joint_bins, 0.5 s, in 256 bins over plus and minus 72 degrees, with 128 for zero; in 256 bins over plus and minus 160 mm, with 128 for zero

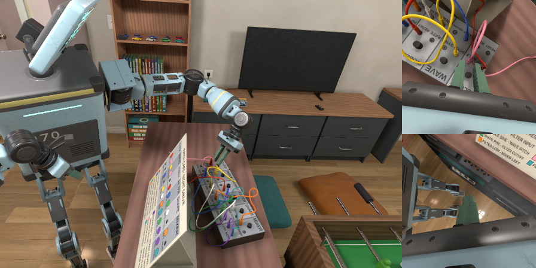R joints 99 31 -78 131 -86 69 -9, 288 9 185, -16 50 -85, 95 30 0, 0. L joints 76 89 -74 78 129 -82 -105, 366 549 89, 4 -59 -81, -100 -6 0, 17. Torso joints 470. Base. Camera 1005 -9 781, -68 48 -55, 54 84 7

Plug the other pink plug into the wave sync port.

128 128 128 128 128 128 128 1 138 132 143 130 111 109 141 40 128 128 128 128
